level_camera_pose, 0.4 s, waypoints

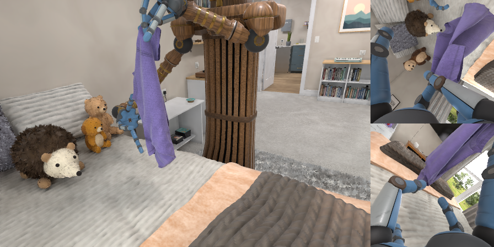R -252 388 970, 57 0 -82, -82 0 -57, 46, tips 0 -33 179, 144 0 159, 0 33 179, -146 0 158. L -142 -21 820, -67 74 1, 72 64 27, 0, tips 0 -15 171, 116 0 177, -21 9 167, -129 0 171. Base. Camera 618, -3 37 93, 100 7 0
R437597492557500418418500443046t500500500i500500500m500500500r500500500 L465495455433574501572564527000t500500500i500500500m500500500r500500500 B500500500

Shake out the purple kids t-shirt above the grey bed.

R437596492557500418418500443046t500499500i502500498m500501500 Lt500485488m520524480
